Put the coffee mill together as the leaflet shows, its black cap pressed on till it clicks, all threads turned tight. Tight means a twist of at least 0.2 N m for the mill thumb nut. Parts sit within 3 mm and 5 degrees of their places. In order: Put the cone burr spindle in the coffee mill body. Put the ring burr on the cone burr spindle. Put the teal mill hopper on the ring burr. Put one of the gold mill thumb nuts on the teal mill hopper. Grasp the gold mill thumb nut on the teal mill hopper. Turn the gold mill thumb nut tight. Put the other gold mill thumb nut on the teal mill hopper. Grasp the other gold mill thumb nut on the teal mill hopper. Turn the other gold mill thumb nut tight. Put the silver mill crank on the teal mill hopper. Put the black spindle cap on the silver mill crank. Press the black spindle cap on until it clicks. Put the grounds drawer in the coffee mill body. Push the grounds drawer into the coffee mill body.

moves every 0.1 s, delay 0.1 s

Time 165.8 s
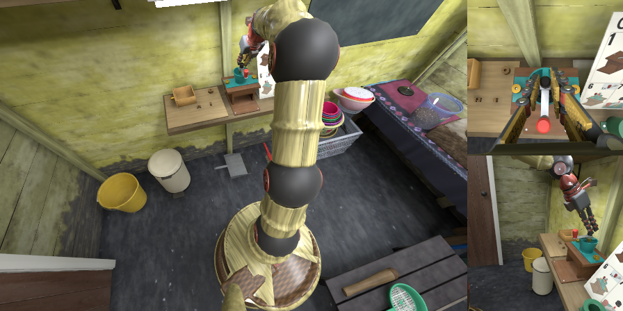C558 R513620463480580557594500533020e529540321

hold
hold
R500499499
hold
hold
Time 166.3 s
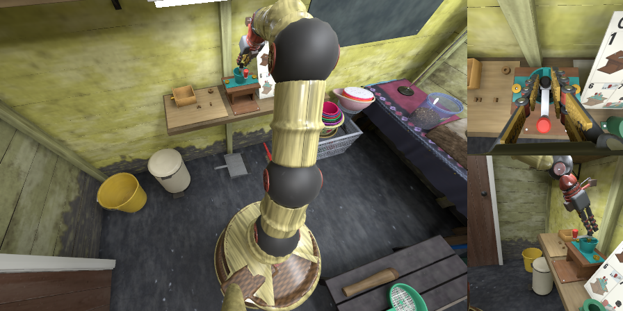C558 R513621463480580557594500533024e529540321

hold
hold
R500497498
R500493498
R501489499
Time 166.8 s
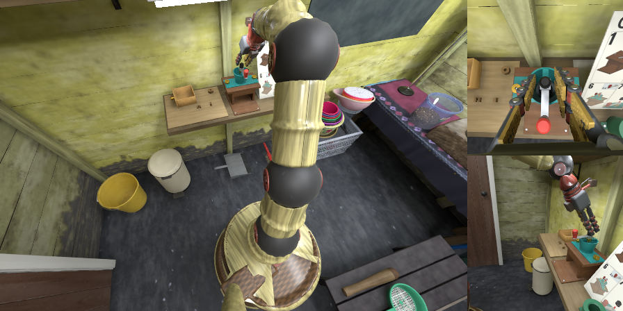C558 R513621463480580557594500533034e529540321

R506488501
R512491502
R513494502
R511497502
R506498500
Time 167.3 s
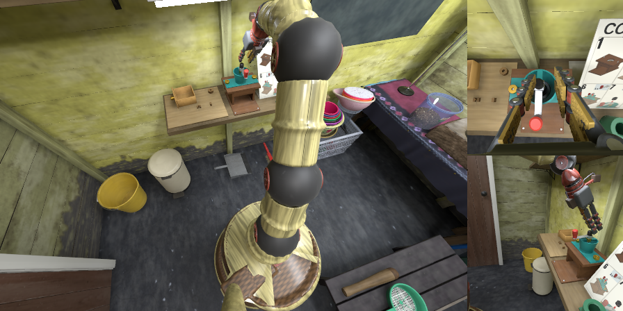C558 R517617464480580557594500533034e531540322

hold
hold
hold
hold
R500501499
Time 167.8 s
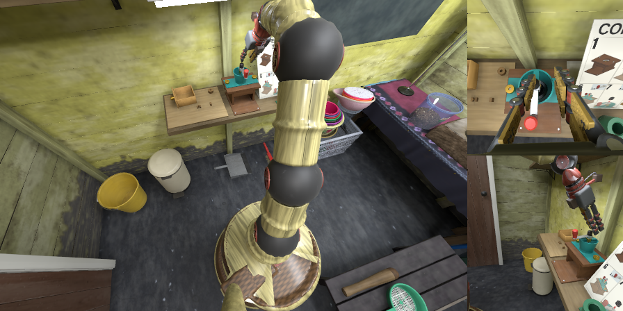C558 R519617465480580557594500533034e531540322

R500503499
R500504498
R500503498
R500503498
R499505499
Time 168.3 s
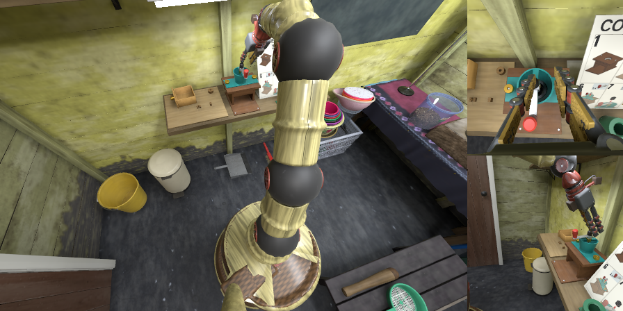C558 R519619465480580557594500533034e531540322

R499507499
R500509499
R500511499
R500513499
hold
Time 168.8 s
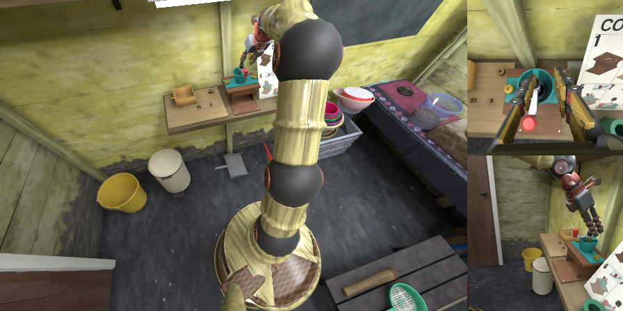C558 R519619466479579558594501533034e531540323

hold
R500510499
R500496498
R500481497
R497473492
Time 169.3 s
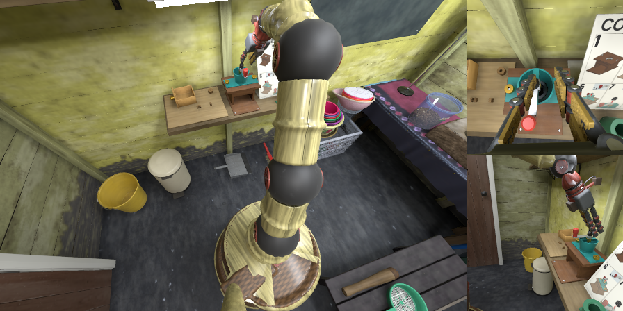C558 R519619465479580557594501533034e531541323

R492475485501498498496
R479488483502489491500
R468500485503478483500
R458512488504469477500
R453517489505464475500
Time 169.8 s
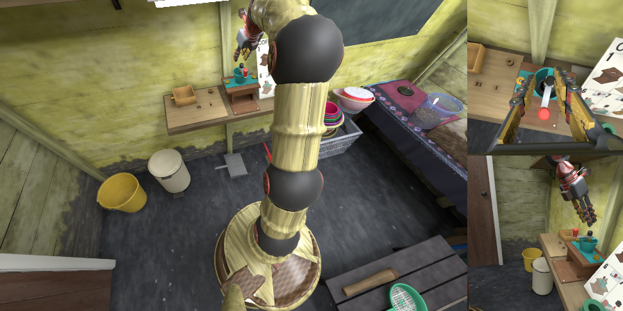C558 R510612460481581555587488548034e528537318

R451519488505462474500
R451518488505461474500
R451519488504460475500
R452520488503460476500
R452520488502459476500
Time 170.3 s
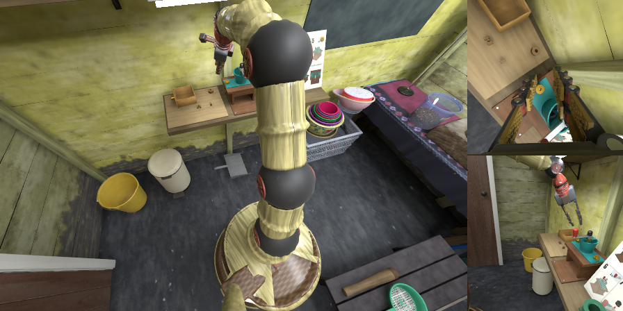C558 R482624454484586548511453588030e519540320

R452519488500458477500
R451519488497457478500
R452519489494457478500
R452520489492456480500
R452520488491455483500
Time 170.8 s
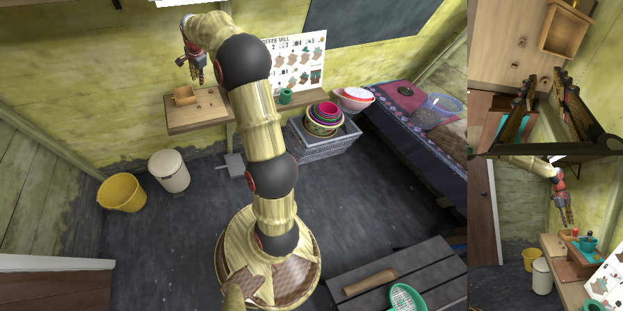C558 R455635448490594532428471563030e505548329

R453520488490454485500
R454519488490455488500
R457517489490459491500
R463515490491464494500
R473511492492472496500
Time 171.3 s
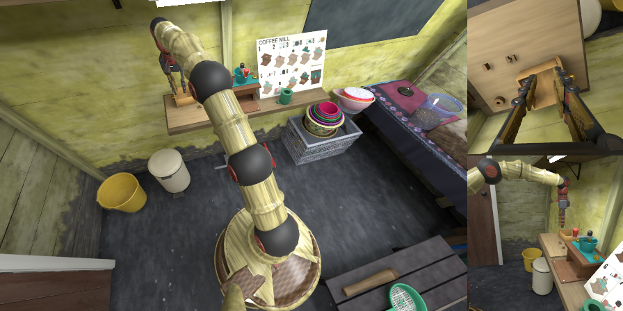C558 R430646442498600508400499490030e487569345

R482507495494480498500
R492503497497489500500
R499500498
hold
hold
